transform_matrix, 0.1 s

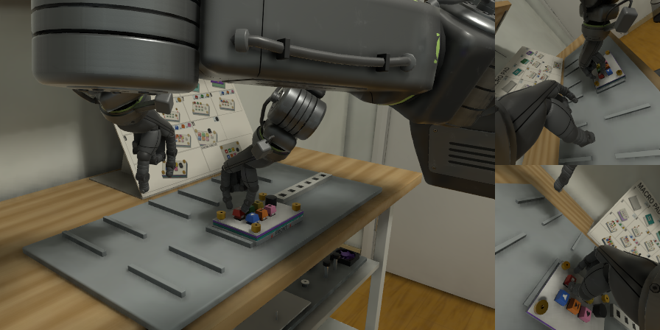R 410 95 59, 0 0 -100, 100 -2 0, 8, tips 12 28 103, 14 60 107, 5 37 54, -9 36 48, -18 35 44. L 448 243 139, 0 0 -100, -32 95 0, 41, tips 12 -3 104, 12 -76 105, 6 -36 62, -8 -33 56, -18 -33 50. Base. Camera -42 673 361, 58 -76 -30, -79 -61 3
right matrix: 0.020 1.000 0.000 0.410 1.000 -0.020 0.000 0.095 0.000 0.000 -1.000 0.059; gripper: 0.008; thumb: 0.012 0.028 0.103; index: 0.014 0.060 0.107; middle: 0.005 0.037 0.054; ring: -0.009 0.036 0.048; little: -0.018 0.035 0.044
left matrix: -0.947 -0.322 -0.001 0.448 -0.322 0.947 -0.001 0.243 0.001 0.000 -1.000 0.139; gripper: 0.041; thumb: 0.012 -0.003 0.104; index: 0.012 -0.076 0.105; middle: 0.006 -0.036 0.062; ring: -0.008 -0.033 0.056; little: -0.018 -0.033 0.050
base: 0.000 0.000 0.000

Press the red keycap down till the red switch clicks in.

right matrix: 0.020 1.000 0.001 0.409 1.000 -0.020 0.000 0.095 0.000 0.001 -1.000 0.067; gripper: 0.019; thumb: 0.013 0.015 0.104; index: 0.014 0.067 0.106; middle: 0.005 0.037 0.059; ring: -0.009 0.036 0.051; little: -0.018 0.033 0.046
left matrix: -0.947 -0.321 0.000 0.447 -0.321 0.947 0.000 0.243 0.000 0.000 -1.000 0.139
